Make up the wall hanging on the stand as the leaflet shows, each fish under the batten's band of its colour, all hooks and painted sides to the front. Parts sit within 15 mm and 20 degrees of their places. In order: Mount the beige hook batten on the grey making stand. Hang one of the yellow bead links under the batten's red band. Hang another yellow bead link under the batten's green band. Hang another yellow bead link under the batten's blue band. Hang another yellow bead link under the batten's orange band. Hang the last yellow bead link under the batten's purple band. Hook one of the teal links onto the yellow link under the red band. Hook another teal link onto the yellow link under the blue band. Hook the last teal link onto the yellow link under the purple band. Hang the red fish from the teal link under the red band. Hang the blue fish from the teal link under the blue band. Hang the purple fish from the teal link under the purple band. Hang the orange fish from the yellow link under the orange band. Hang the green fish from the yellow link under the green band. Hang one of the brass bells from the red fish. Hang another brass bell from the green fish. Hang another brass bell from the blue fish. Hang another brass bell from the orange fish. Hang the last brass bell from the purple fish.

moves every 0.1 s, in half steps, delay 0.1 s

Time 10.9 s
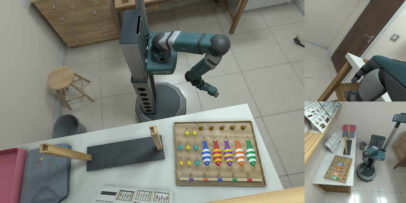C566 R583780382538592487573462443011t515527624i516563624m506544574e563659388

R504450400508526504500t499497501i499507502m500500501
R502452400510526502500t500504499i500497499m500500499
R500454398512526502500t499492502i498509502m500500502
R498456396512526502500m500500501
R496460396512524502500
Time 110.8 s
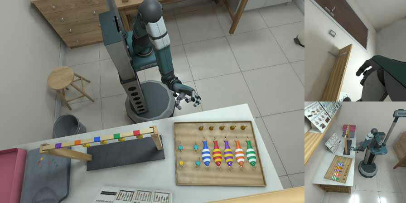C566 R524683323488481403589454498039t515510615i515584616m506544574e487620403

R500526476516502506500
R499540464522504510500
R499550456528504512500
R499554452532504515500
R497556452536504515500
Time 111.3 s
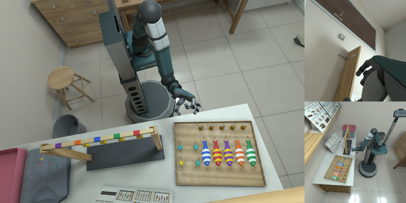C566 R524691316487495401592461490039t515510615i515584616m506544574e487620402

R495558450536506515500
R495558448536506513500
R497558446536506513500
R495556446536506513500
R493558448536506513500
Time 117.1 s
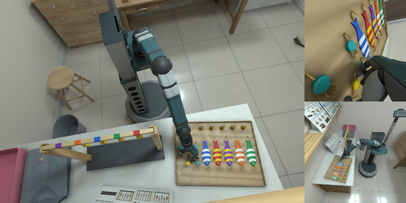C566 R527773274460578451591527469030t516516611i516577611m506544574e496665367

R506444504500500500500t500501499i500499499m500500499
R532438519502500496500t500502499i500498499m500500501
R557442535504502492500t500503498i501494497m500500499
R575454549506502490500t500502499i500499500m500500501
R583470557508502488500
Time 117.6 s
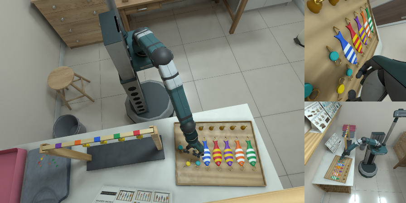C566 R533760278462580453592525470020t516522606i517571607m506544574e497655372

R587482563508502488500
R587488567508502488500
R585492569508502488500
R583494573508502488500
R581498577510502488500
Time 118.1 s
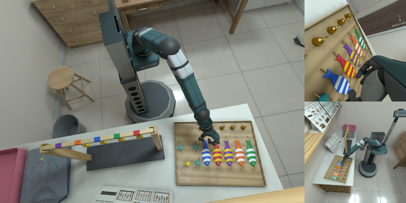C566 R558755296472587459594516469020t516523606i517572608m506544574e506649380

R579498579510502488500
R575496581510502488500
R573496585510502490500
R569498587510502490500
R567498589510502490500
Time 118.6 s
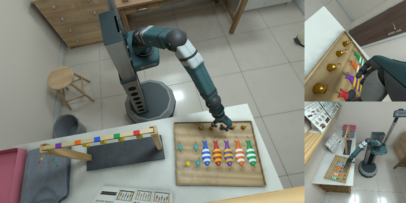C566 R579755317480593468595509469020t516523606i517572608m506544574e514646389

R564498591512502490500
R560498593512502490500
R556498597512502490500
R552496597512502492500
R548496599512502492500
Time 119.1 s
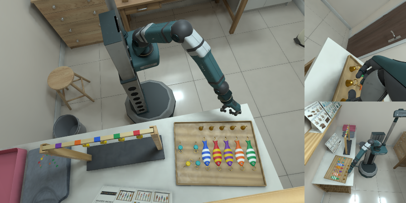C566 R594754338488596477595504468020t516523606i517572608m506544574e520643398

R546498601512502492500
R542498605514502492500
R540498605514502492500
R534498605514502494500
R530498603514502494500
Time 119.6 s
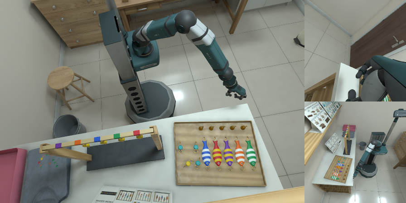C566 R607754367495599489594501466020t516523606i517572608m506544574e525640409

R524498592512502494500
R519498582510502496500
R513498566510502498500
R509498550506502498500
R506500528504500498500
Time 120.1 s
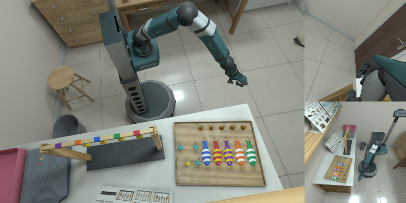C566 R613753388499600499594501465020t516523606i517572608m506544574e527638417

hold
hold
hold
hold
B501500495
B502500486
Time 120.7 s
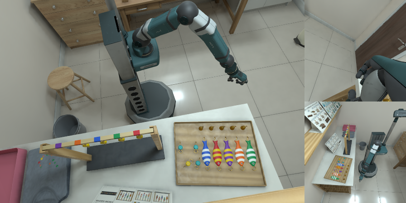C566 R613753390500600500594500465020t516523606i517572608m506544574e527638419

R500500500 B503500474
R500500498 B504500464
B505500454
B506500446
B507500438
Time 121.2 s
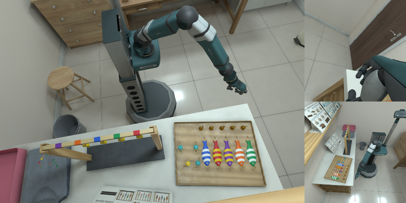C566 R609753374500600500590500455020t516523606i517572608m506544574e526638412

R500500498 B508499432
B509499426
R498500498 B509499422
R498500500500500500500 B509499420
B509499418
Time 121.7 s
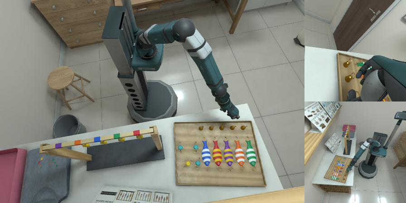C566 R592753337499600500575501434020t516523606i517572608m506544574e521638394

B510499419
B510499420
B509499423
B508499427
B508499433
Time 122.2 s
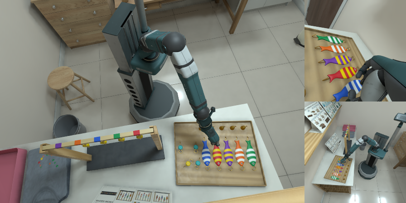C566 R557753298500600500550501413020t516523606i517572608m506544574e510638376

B507499440
R502500500 B506500448
B505500457
B504500466
B502500475
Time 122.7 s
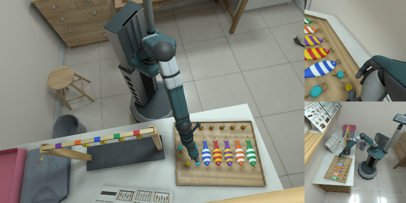C566 R533753281500600500533501406020t516523606i517572608m506544574e500638365

R500500502 B501500486
R502500502
hold
hold
hold
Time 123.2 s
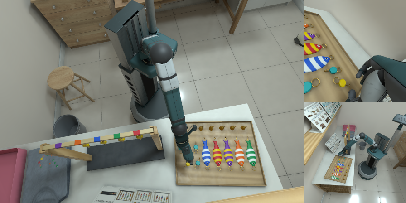C566 R526753278500600500529500404020t516523606i517572608m506544574e497638363

R504512486500498502500t500497500i500502500
R511524470498496502500
R513532460498494504500
R511534458498494504500
R509534468
